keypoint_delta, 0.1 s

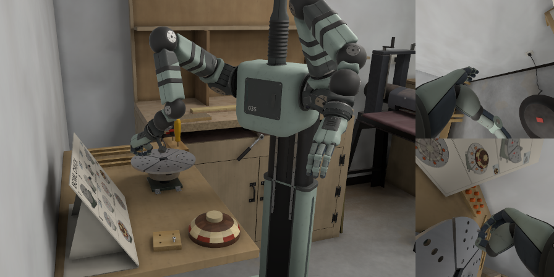R -238 506 1322, 2 85 52, -100 0 3, 0, tips 15 30 90, 16 43 92, 6 37 56, -8 35 50. L 258 335 806, 1 100 0, 52 0 86, 81, tips 13 31 88, 18 -110 90, 4 -111 90, -11 -111 88. Base. Camera 654, 0 32 95, 100 -1 0

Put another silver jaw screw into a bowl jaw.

R503498521517478527508478531t501503499i501497498m500500500r500500500 L501500500t500500500i500500500m500501500r500500500 B500500500
